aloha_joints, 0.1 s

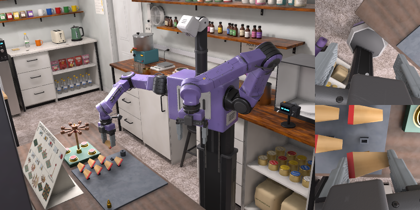R joints 107 104 61 125 -71 -98 56, 347 -431 120, 0 0 -100, -6 -100 0, 63. L joints 166 28 29 114 -9 -84 77, 424 183 358, 0 0 -100, 25 -97 0, 94. Torso joints 833. Base. Camera 1396 832 987, -71 -60 -38, -62 78 -7
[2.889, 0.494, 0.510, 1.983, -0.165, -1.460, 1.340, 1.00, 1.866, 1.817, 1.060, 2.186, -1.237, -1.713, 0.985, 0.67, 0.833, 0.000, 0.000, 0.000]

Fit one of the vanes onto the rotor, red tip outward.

[2.890, 0.495, 0.510, 1.983, -0.165, -1.460, 1.340, 1.00, 1.898, 1.845, 1.122, 2.187, -1.144, -1.826, 0.792, 0.55, 0.833, 0.000, 0.000, 0.000]
